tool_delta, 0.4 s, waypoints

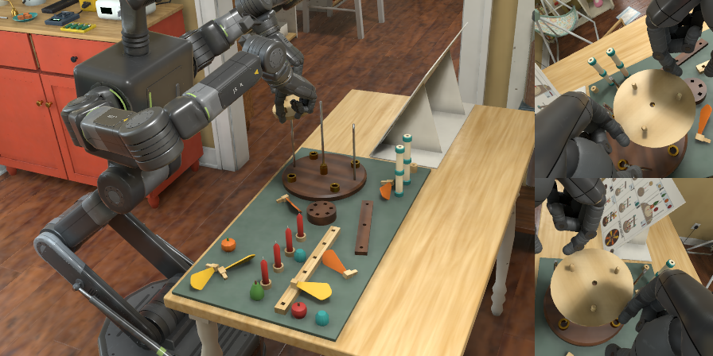R -3 695 1426, -18 97 16, 84 7 53, 13, tips 15 27 125, 15 67 126, 6 43 74, -10 40 66, -22 39 60. L -19 686 1556, -20 97 -9, -94 -17 31, 13, tips 15 -27 124, 15 -66 125, 6 -44 74, -10 -40 66, -21 -39 60. Base. Camera 955, -4 52 86, 100 8 0

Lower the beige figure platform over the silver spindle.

R504512498503501499502t500500500i501505501m500500500r500500500l500499500 L495492497498502500503t500500500i500494502m500500500l501500500 B500500500
